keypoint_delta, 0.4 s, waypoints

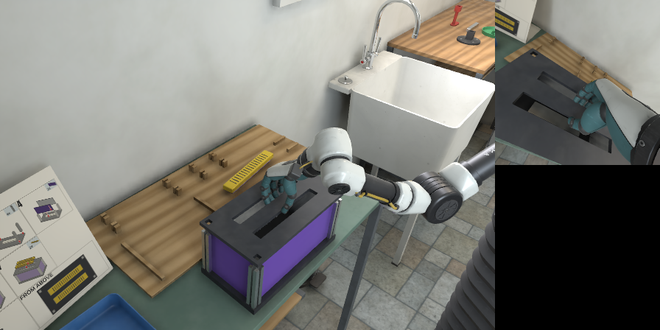R 98 700 788, -6 99 -10, -74 2 67, 32, tips 14 24 124, 21 71 125, 4 71 125, -13 71 121, -28 69 110. Base. Camera 1742, 2 60 80, 100 -4 0

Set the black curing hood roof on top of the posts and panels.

R499511499489501511511500491t500520495i500490498m500493498r501496499l500500500 B500500500
